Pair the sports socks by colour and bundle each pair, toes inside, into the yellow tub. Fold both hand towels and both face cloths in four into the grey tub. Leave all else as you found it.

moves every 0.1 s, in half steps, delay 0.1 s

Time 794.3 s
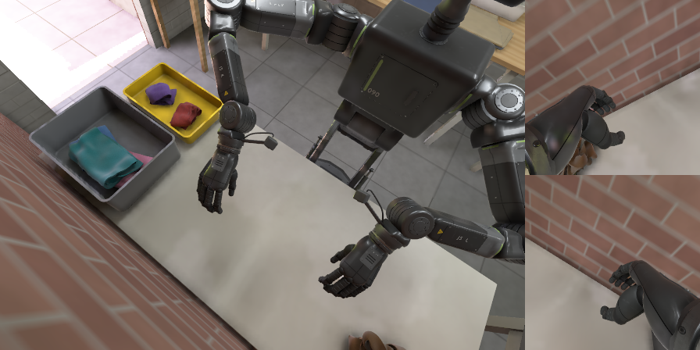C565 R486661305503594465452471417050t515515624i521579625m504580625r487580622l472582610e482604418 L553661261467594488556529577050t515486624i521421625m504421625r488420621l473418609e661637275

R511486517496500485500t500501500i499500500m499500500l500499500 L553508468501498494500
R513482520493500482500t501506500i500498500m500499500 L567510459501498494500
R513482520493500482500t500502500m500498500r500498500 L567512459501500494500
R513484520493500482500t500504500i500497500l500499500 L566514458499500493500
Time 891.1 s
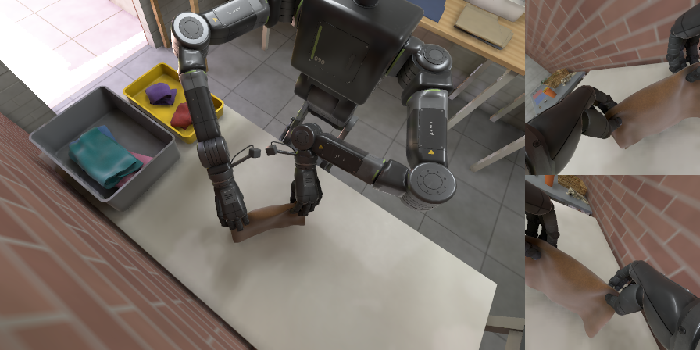C565 R498681299517597484526480406006t515540623i521560626m504562626r487556623l472556610e462612399 L538681308492597479481520596005t520460623i526441626m505440626r488448620l473446609e602624304

R482464506494514499500r501497499 L482462486494514499500e499460498
R481464508494514499500 L477464487494516499500
R476464511494516499500e506442508 L473464488494516499500
R474464512494518499500e506446511 L470464488493518501500
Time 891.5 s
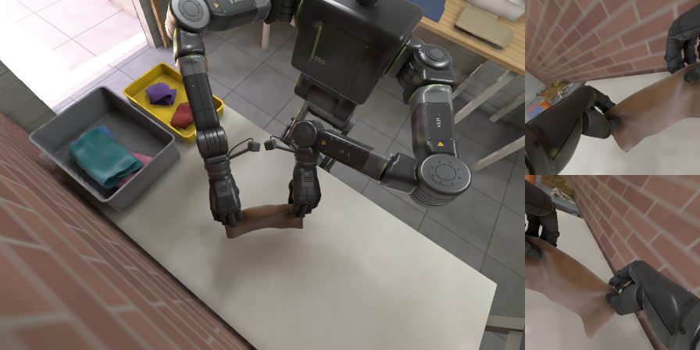C565 R494674299516596479517476404006t515540622i521560626m504562626r487556623l472556610e462601401 L534674305490597476491523597004t519459623i523440626m504441626r488448620l473446609e602615303

R474466515496520498500e491472525 L467464490494518502500
R472466519496520498500e474506535 L464466490496520501500m500511495
R468466520496522501500i498480492 L461466489496522501500
R463468521496522501500 L460468491496522501500
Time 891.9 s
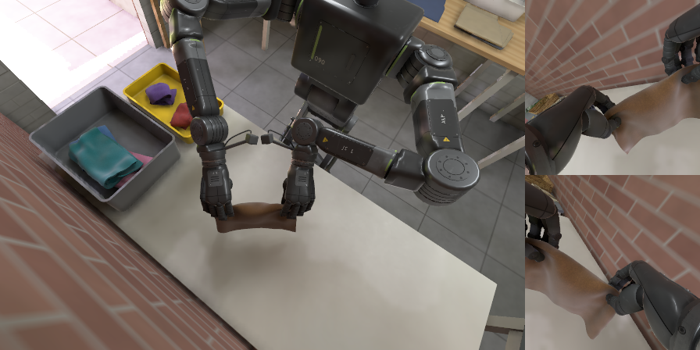C565 R488667302513596474504473404006t514540622i521560626m504562626r487556623l472556610e460594406 L527667302487596474504527596004t520459623i522439626m504441626r488449620l473446609e602610303

R460468521496522501500 L457466490494522502500i497523490
R460468521496524501500t506529486i501479492 L454468490494524502500
R460468524496526501500r501492496 L451470490497524502500
R458470525496526501500l500499500 L451470490497524502500
